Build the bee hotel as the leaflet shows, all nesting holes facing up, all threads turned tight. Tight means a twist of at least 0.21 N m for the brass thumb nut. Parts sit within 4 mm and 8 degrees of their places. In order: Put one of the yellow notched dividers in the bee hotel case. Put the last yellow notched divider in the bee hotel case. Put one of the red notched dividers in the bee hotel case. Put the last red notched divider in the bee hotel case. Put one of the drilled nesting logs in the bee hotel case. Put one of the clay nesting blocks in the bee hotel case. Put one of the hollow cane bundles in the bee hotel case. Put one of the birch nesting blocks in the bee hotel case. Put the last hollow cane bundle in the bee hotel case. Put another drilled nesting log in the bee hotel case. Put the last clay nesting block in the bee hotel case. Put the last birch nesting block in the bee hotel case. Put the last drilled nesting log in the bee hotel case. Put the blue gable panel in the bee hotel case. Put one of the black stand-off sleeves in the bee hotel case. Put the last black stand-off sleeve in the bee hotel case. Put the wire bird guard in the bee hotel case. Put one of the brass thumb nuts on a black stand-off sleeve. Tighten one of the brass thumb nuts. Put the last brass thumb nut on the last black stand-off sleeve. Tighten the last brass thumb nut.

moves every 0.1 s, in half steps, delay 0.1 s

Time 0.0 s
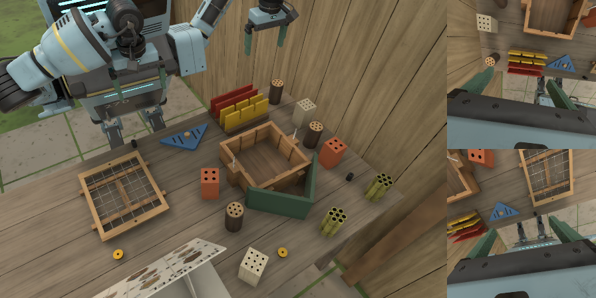C551 R447636410501600500410501456110e381610382 L535631459500600500410500456110e513598530

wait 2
R500502500 L500502500
Re498494496 Le502492504
Re496488495 Le504484505
Re496486495 Le506482506
Re497486493 Le507482504
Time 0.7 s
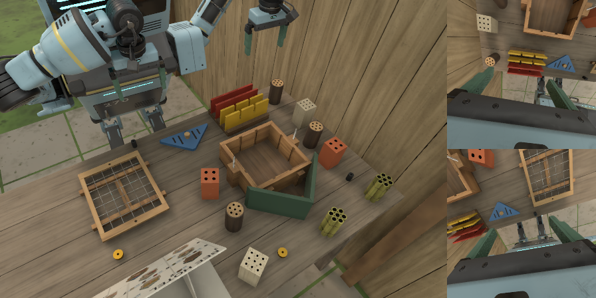C551 R447636410501600500410501456110e380609382 L535631459500600500410500456110e513596531

Re494484494 L501502498e507478507
R500502500e495482492 Le507476507
Re495480492 Le507474507
Re494478494 Le507472507
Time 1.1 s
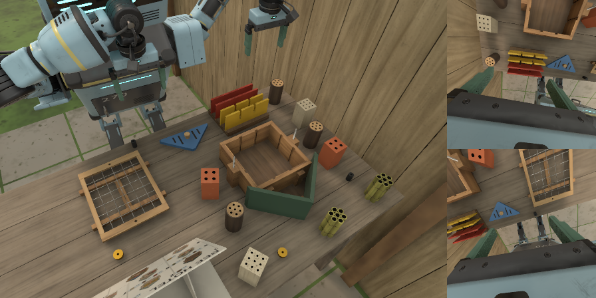C551 R447636410501600500410501456110e379605380 L535631459500600500410500456110e515592532

Re494476494 Le510472506
Re495478492 Le510472506
Re496476495 Le508470505
Re496476495 Le510470504
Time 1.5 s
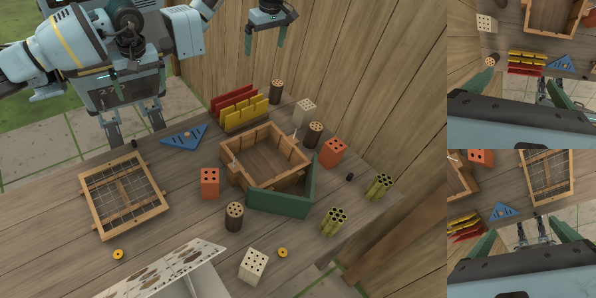C551 R447636410500600500410500456110e379600379 L535631459500600500410500456110e517586534

Re496476495 L498500499e510470504
R500500500e495476497 Le510468504
Re497476498 Le508472503
Re497480498 Le506476502
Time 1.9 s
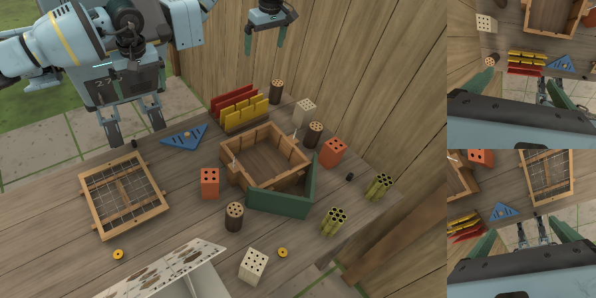C551 R447636410501600500410501456110e378595378 L535631459500600500410500456110e519579535

R500498500e498484499 L500500500e506478502
Re497484501 Le504482500
Re497486501 L500496500e503486502
Le502490501
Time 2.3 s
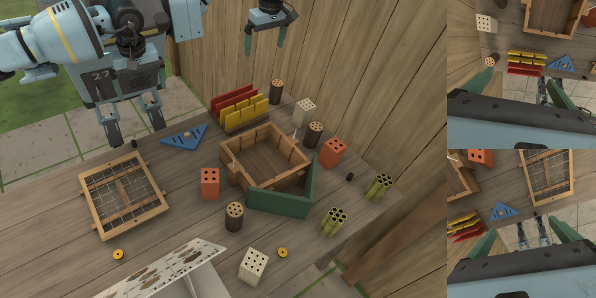C551 R447636410501600500410500456110e377591378 L535631459500600500410500456110e520574535

hold
hold
hold
hold
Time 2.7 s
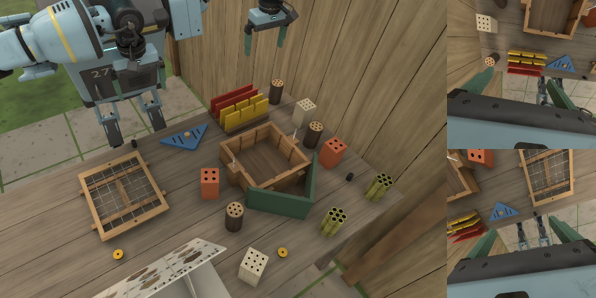C551 R447636410500600500410500456110e377590378 L535631459500600500410500456110e520573535

hold
L502500501
L502500501497500501500
L502502501495500504500
L502504504494502506500
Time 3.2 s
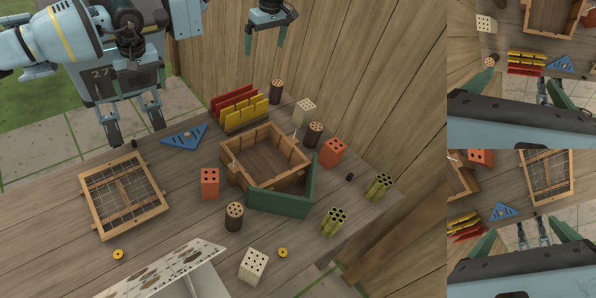C551 R447636410501600500410501456110e377590378 L535631459499600499410499456110e520573536

L505506503494502506500
L503508502491502506500e518532521
L503510502487502509500e523544524
L503512499486504510500e521546523
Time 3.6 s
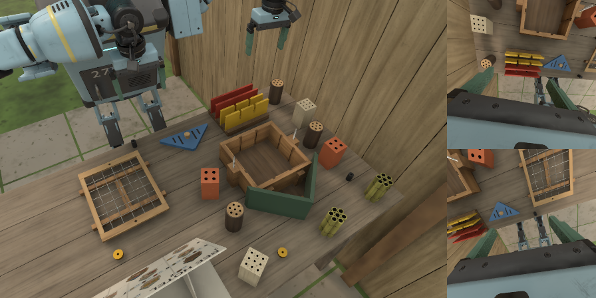C551 R447636410501600500410501456110e377589378 L536632460494600493410491458110e523578539

L501514498486504510500e523550519
L499516494485506512500e526558519
L498518489484508514500e526562514
L493520484483510513500e528568508
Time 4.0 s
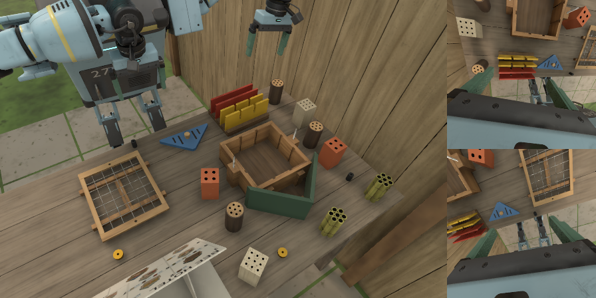C551 R447636410501600500410501456110e377589378 L536636459485597482410479463110e528590544

L488518478483512513500e531574503
L482518472481514514500e532576494
R500500500 L479518466480516513500e531578484
L473516457480520513500e532582475
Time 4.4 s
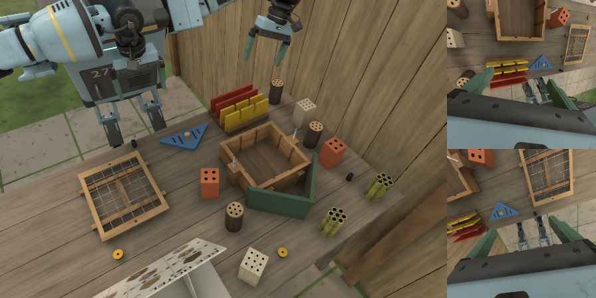C551 R447636410501600500410501456110e377589378 L533640454472592471410465475110e535606544

L464512452480524513500e533578459
L459508446479526511500
L452502441479526508500e528570440
L444496439479528508500e525560431
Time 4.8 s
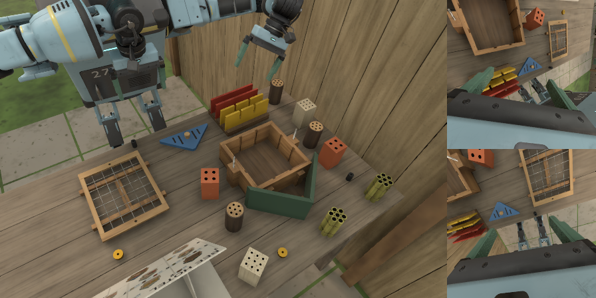C551 R447636410501600500410500456110e377590378 L525642443458583463411455498110e542623536

L436492436480532506500e521552421
L430488435482536503500e519544406
L428486434482538498500e514530400
L426490434483538494500e507520398
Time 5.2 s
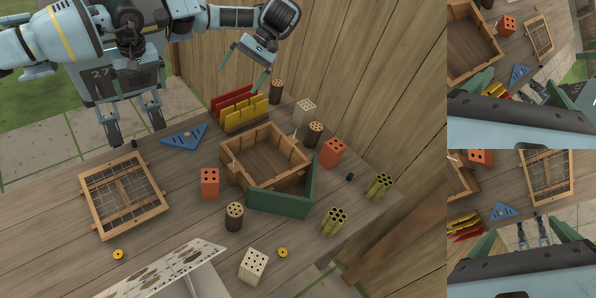C551 R447636410501600500410500456110e377589378 L511640429446576464416454528110e547635518

L427496435486538489500e502504395
L438506437491538485500e497488399
L453516444496534481500e493478410
L467522451498530477500e491472428
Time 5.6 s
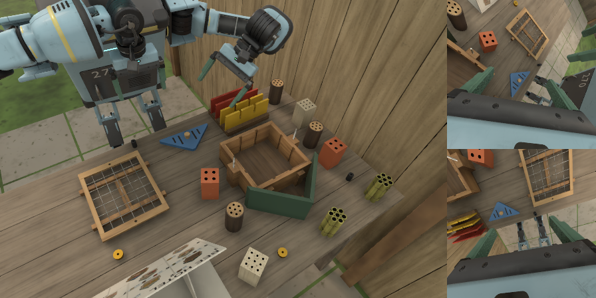C551 R447636410500600500410500456110e377590378 L496641415444579473424465555110e547636495

L477528457501528477500e488468436
L487530461502524475500e488466445
L494530465503522473500e486462451
L499528468503520473500e484462454
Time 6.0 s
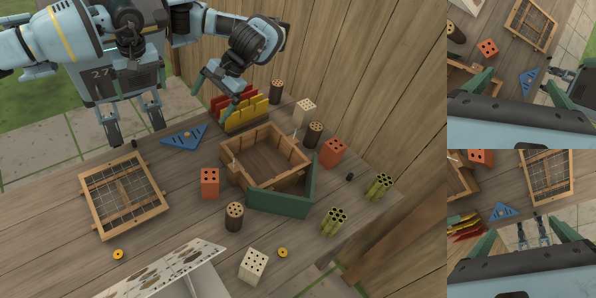C551 R447636410500600500410500456110e377590378 L491647405455588484432478570110e545629480

L504524472504518474500e483462459
L508522476504516474500e483462463
L511520479503516473500e483460468
L514514481504514474500e481462469
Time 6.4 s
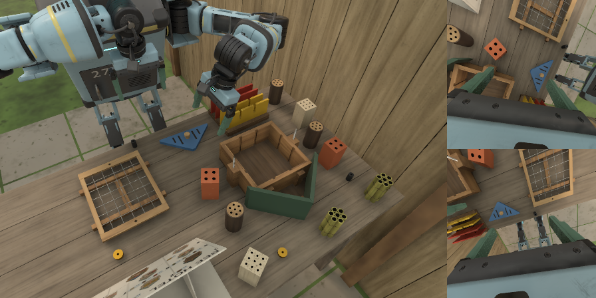C551 R447636410500600500410500456110e377589378 L492652400472596493439488578110e541621471

L518512483505512477500e483464475
L517508485504512479500e483468478
L516506489503510481500e488470485
L515504491502508482500e489478488
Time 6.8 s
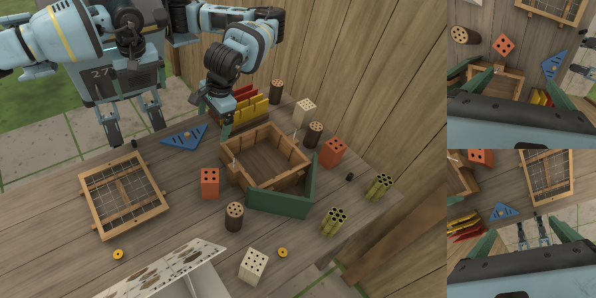C551 R447636410500600500410500456110e377589378 L496655396488599498446495584110e537613465

L515502491502506485500e489482488
L514502492502504489500e491482492
L510500495501502491500e493484496
L506500499502502494500
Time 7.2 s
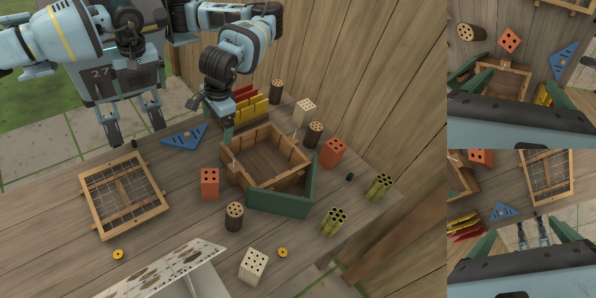C551 R447636410501600500410500456110e377589378 L499656394497600500449499586110e535609463

L503502499
hold
L500500500
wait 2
L498514511500510500487
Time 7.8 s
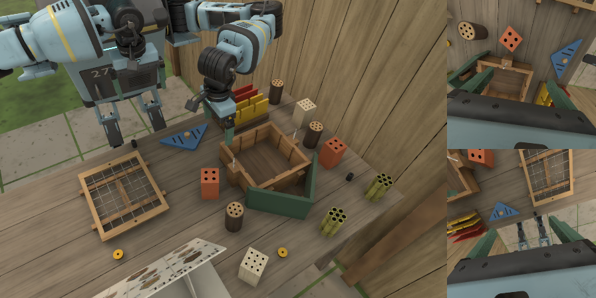C551 R447636410501600500410501456110e377589378 L500656394500600500449500586110e534608462

L496530521500522500467
L498544529500530500500
L497550531500534500464
L495552535500536500500
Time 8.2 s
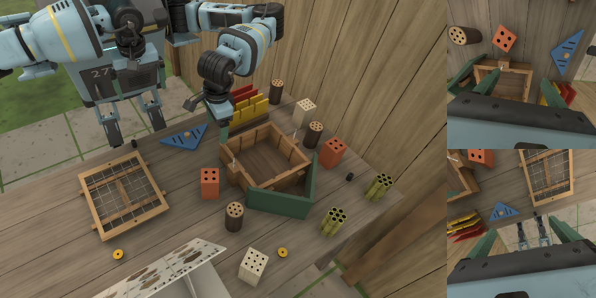C551 R447636410501600500410501456110e377589378 L499661398500600500462500593078e537611465

L495552535500538500473e516520524
L496552536500538500500
L496550533500536500484
L496542528500530500500
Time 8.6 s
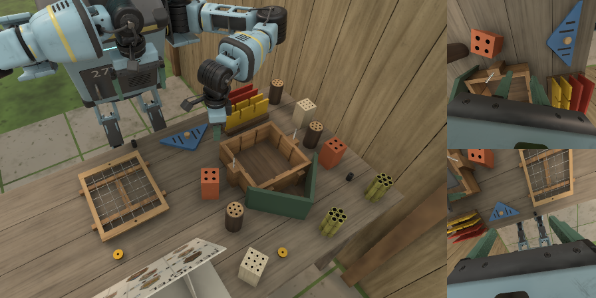C551 R447636410501600500410501456110e377589378 L498673406500600500490500599037e540616470

L497530519500520500500
L498516511502510501500
hold
L500500500500500500500
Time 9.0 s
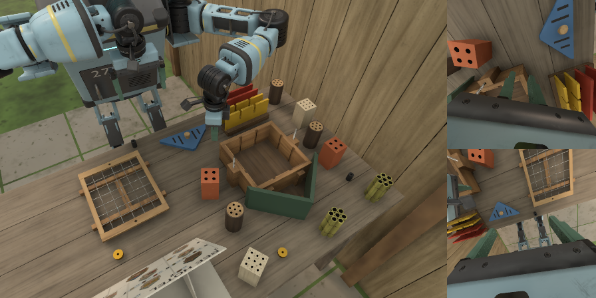C551 R447636410501600500410501456110e377589378 L497680410500600500506500600026e542620473

hold
B500500501
B502499507
B504498518
L501500498 B507496532
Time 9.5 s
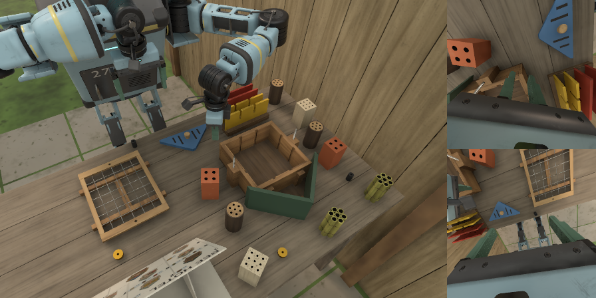C551 R448636410501600500411500455110e378589377 L498680411500600500506500600026e542620474

B511495545
B513493556
B515492564
B516492569
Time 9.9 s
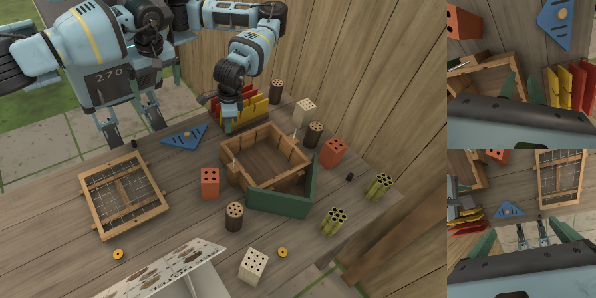C551 R459636413500600500418500442110e392589371 L509680421500600500490500600026e543620487

B517492573
B518492575
B518492573
B516492569
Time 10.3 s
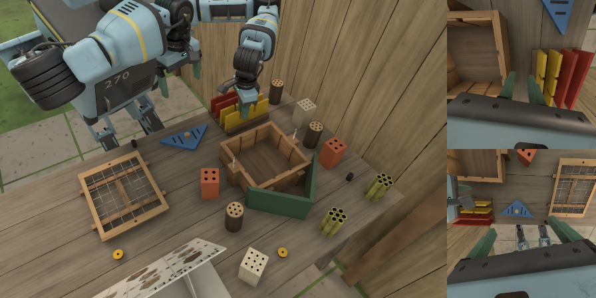C551 R476636419500600500434500425110e419589363 L522680438500600500468500595026e541620510

B514493562
B512494554
B510495543
B507497531
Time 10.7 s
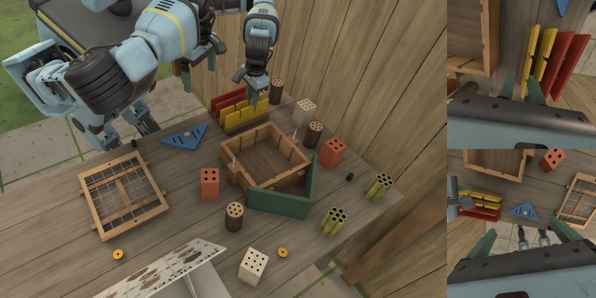C551 R488636427500600500448500415110e444589362 L530680454500600500452500588026e535620529

B504498517
hold
hold
hold
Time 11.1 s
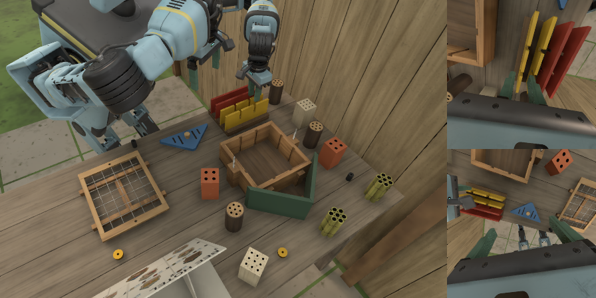C551 R490636429500600500452500412110e452589363 L532680458500600500448500585026e532620535

hold
hold
L494522498
L486544496499498502500
L488552497
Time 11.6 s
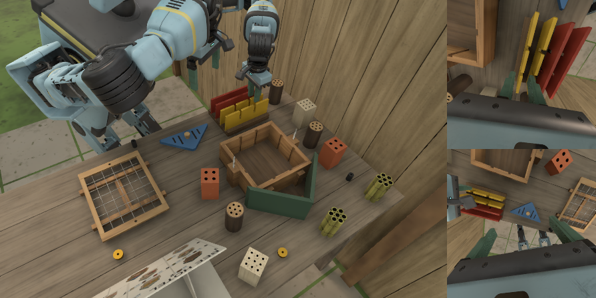C551 R490636429500600500452501412110e451589363 L531681458500600500448500585026e532621535

L496548500
L499544502
L500538500
L500522500
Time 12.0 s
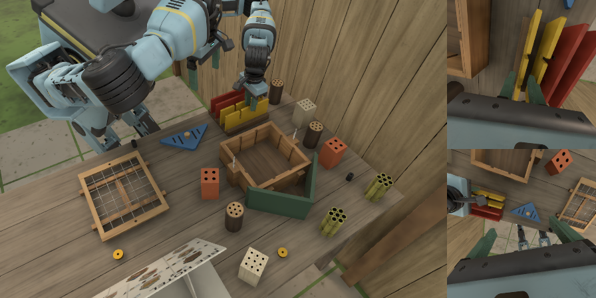C551 R490636429500600500452501412110e451589363 L529692458499600499447500585026e532626534

hold
hold
L500500500500500500474
hold
hold
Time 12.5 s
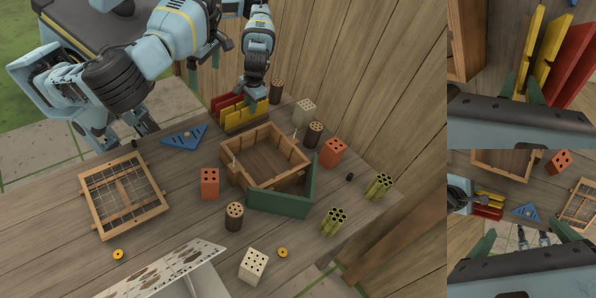C551 R490636429500600500452501412110e451589363 L529695458499600499447500585026e532628534

hold
hold
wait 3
R495514473 L501474498
R492530445 L500446500e499468502
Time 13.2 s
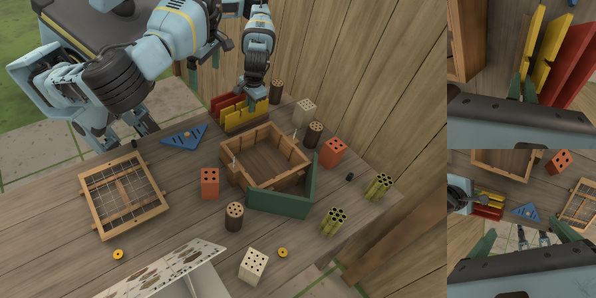C551 R490636429500600500452501412110e451589363 L529695458499600500447500585007e532628534

R487542423 L498432499
R486548410 L498430499
R485550408 L500430500
R485552408e445536437 L503430495
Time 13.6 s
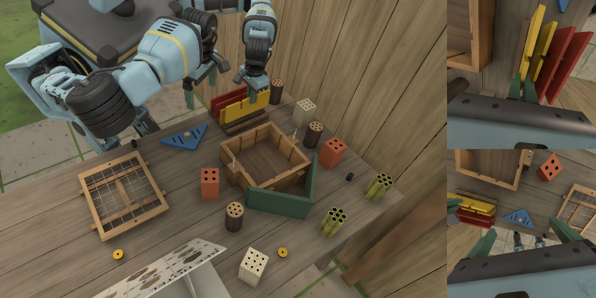C551 R488645414501600500452501412110e444596350 L529682458499600499447500585007e532621535

R485552408e440534441 L510442466501500503500
R486550406e440540445 L517458432
R489550405e442538454 L523480408499500502500
R488550410 L527498397499500502500
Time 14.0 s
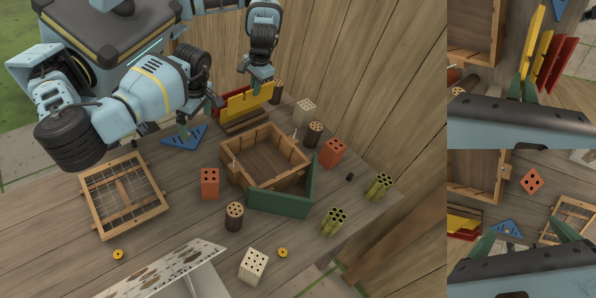C551 R485656393501600500452501412110e432605336 L531669450498600499447499585007e533615527

R489540427 L528506395498500503500
R491530447 L527510397e492504396
R495514473 L528510395497502501500e484502398
L530508396497502501500
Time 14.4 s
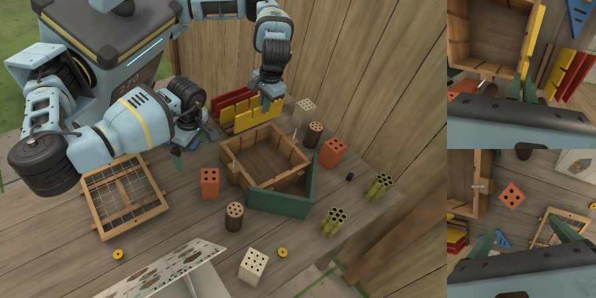C551 R482665377500600500452500412110e421612329 L537670428495600499447498585007e533616505

R500500500 L529510402
L525508407497500501500
L521506421
L519504436
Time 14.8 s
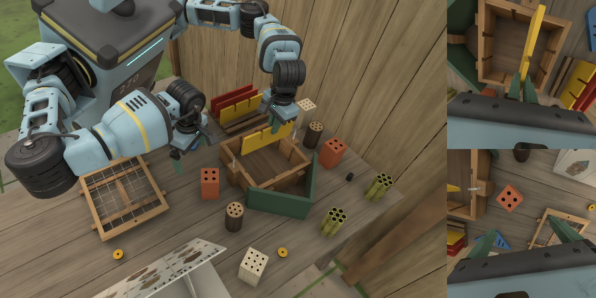C551 R482666376500600500452500412110e420612329 L543672406494600498448498585007e526618481

L513504461498502499500
L505504484
hold
hold
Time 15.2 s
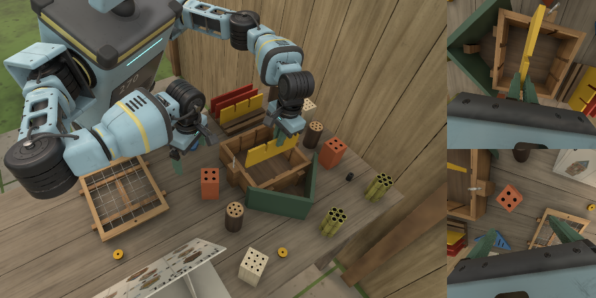C551 R482666376500600500452500412110e420612329 L546672397493600497449499586007e519620469

L503504502499498502500
L503510502
L503512502499500502500
L502510501
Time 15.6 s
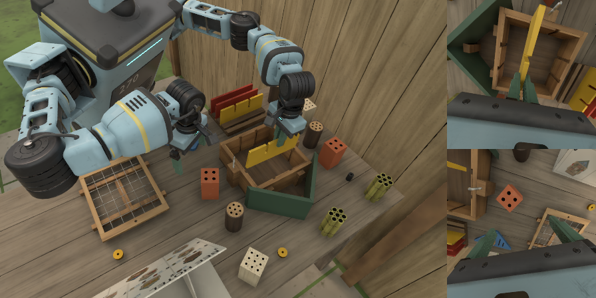C551 R482666376500600500452500412110e420612329 L546673397493600496448499585007e520620469

L500510500
L500512500
L502516501
L503516502
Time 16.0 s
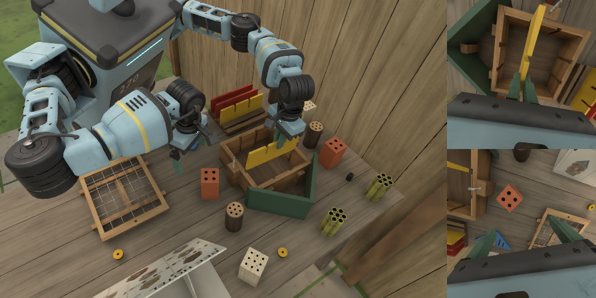C551 R482666376500600500452500412110e420612329 L546676397493600496448499586007e520622470

L503516502
L500518500
L498526499502500494500
L497534498505500489500
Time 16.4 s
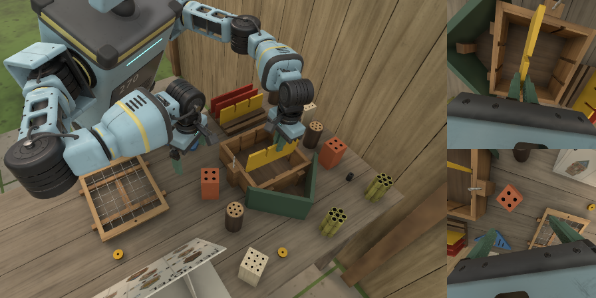C551 R482666376500600500452500412110e420612329 L547680397492600496448499586007e520624470

L497540498505500492500e495508492
L498546499503500495500
L501546498
L500546500
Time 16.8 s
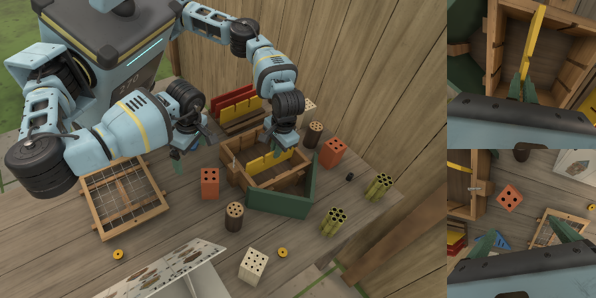C551 R482666376500600500452500412110e420612329 L546688397499600499448500586007e520627469

L500536500
L500528500
hold
L500504500
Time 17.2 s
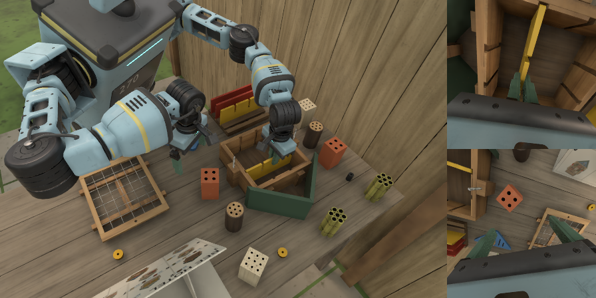C551 R482666376500600500452500412110e420612329 L546697397499600499448500586007e519631468

hold
hold
L500500500
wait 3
L500500500500500500513
hold
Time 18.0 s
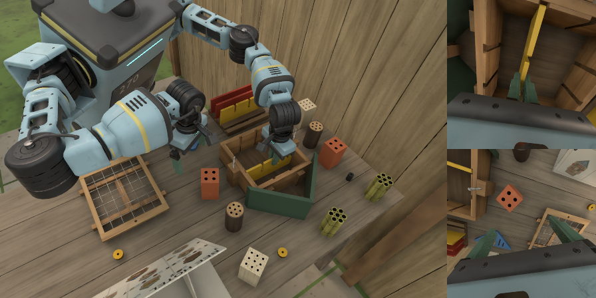C551 R482666376500600500452500412110e420612329 L546697397499600499448500586008e519632468

hold
hold
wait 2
L500478500
L499454502
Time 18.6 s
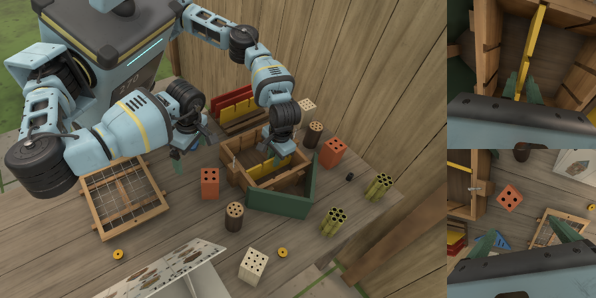C551 R482666376500600500452500412110e420612329 L546697397499600499448500586020e519632468

L496438510
L494438525
L487450551
L481468575502498501503e543470589
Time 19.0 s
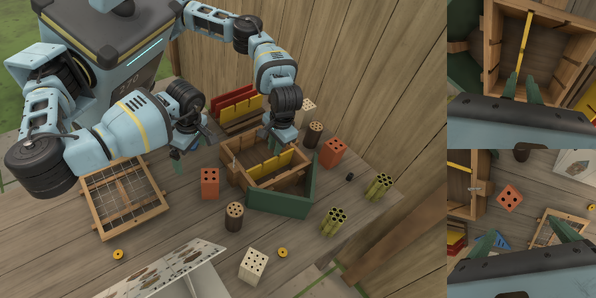C551 R482666376500600500452500412110e420612329 L545684400499600499448500586020e522625473

L478484590e541476604
L475496596
L474502597
L474502597
